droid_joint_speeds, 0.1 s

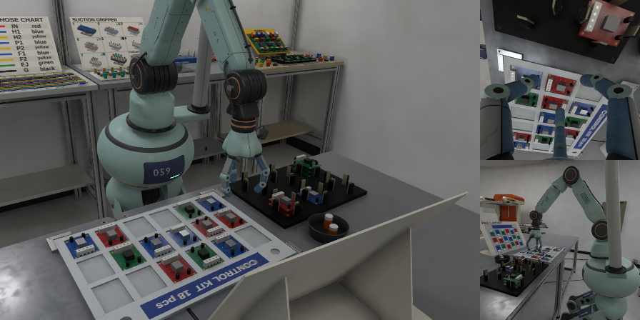R joints -4 18 113 -2 37 17, 421 28 77, 1 0 -100, 98 -21 1, 73, tips 0 -44 146, 38 22 147, -39 22 147. Torso joints 187. Base. Camera 1119 -484 528, -74 54 -40, 57 82 5

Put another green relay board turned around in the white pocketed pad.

[-0.61, -0.06, 0.15, -0.19, -0.06, 1.42, 0.48, 0.000, 0.000, 0.000, 0.000, 0.000, 0.000, 0.000, 0.000, 0.000, 0.000, 0.000, 0.000, 0.00]
